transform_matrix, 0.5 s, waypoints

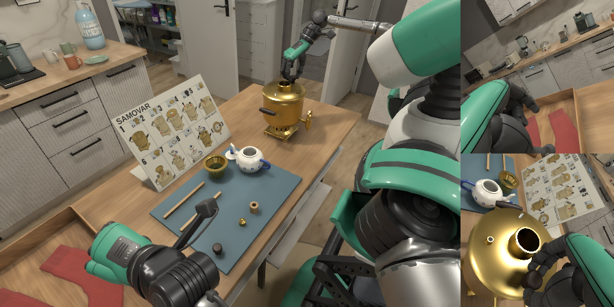R 500 -418 242, -2 0 -100, 57 82 -1, 23, tips 15 27 124, 24 65 126, 6 66 126, -10 40 66, -21 39 59. L 412 455 279, 49 -10 -86, -85 -25 -46, 32, tips 16 -14 124, 15 -79 126, 6 -44 74, -10 -40 66, -21 -39 60. Base. Camera 95 520 699, 48 -59 -65, -80 -59 -6
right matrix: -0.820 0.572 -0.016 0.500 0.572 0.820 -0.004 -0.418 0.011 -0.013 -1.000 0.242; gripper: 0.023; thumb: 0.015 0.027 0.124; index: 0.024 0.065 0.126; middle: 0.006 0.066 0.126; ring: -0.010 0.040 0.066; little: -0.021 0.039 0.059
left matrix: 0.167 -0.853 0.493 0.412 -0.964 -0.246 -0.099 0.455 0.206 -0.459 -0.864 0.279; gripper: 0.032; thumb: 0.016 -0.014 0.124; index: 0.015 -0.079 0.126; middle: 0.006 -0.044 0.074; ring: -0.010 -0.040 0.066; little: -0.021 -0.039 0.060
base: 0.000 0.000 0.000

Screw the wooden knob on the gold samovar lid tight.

right matrix: -0.933 0.361 -0.008 0.501 0.361 0.933 0.001 -0.417 0.008 -0.002 -1.000 0.241; gripper: 0.005; thumb: 0.016 0.041 0.120; index: 0.023 0.056 0.124; middle: 0.006 0.059 0.123; ring: -0.010 0.040 0.063; little: -0.021 0.039 0.057
left matrix: 0.167 -0.854 0.493 0.413 -0.964 -0.246 -0.100 0.455 0.207 -0.459 -0.864 0.279; gripper: 0.031; index: 0.016 -0.079 0.125; ring: -0.010 -0.040 0.065
